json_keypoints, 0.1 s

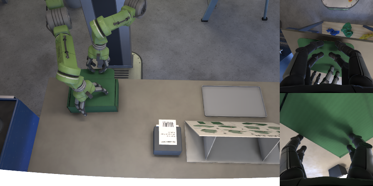R 552 0 900, -1 19 -98, -74 66 14, 122, tips 19 -70 147, 18 68 147, -18 69 147, -18 -69 147. L 382 6 923, 13 -20 -97, -3 98 -21, 29, tips 18 30 151, 18 -15 147, -18 -15 147, -18 15 147. Base. Camera 1014 228 1898, -45 -1 -89, -2 100 0
{"right": {"points": [553.1, -23.0, 1017.8, 604.0, -46.7, 890.3, 499.3, 46.6, 909.8], "thumb": [19.0, -69.6, 146.6], "index": [18.4, 68.0, 146.8], "middle": [-18.4, 69.1, 146.8], "ring": [-18.4, -68.9, 147.0]}, "left": {"points": [366.8, 30.2, 1039.9, 381.2, 30.0, 918.3, 382.5, -18.0, 928.4], "thumb": [18.0, 30.3, 150.5], "index": [18.4, -14.7, 146.7], "middle": [-18.4, -14.7, 146.7], "ring": [-18.4, 14.8, 146.7]}, "base": [0.0, 0.0, 0.000]}

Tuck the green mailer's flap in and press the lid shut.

{"right": {"points": [552.8, -23.7, 1017.0, 604.1, -47.8, 889.5, 498.7, 46.1, 909.0], "thumb": [18.3, -68.9, 146.9], "index": [18.4, 68.4, 147.1], "middle": [-18.4, 69.0, 146.9]}, "left": {"points": [360.1, 17.8, 1026.0, 369.2, 6.6, 905.5, 370.8, -28.1, 914.2], "thumb": [18.0, 16.2, 146.9], "index": [18.4, -15.0, 146.8], "middle": [-18.4, -15.1, 146.9], "ring": [-18.4, 15.1, 146.8]}, "base": [-0.2, -0.1, 0.000]}
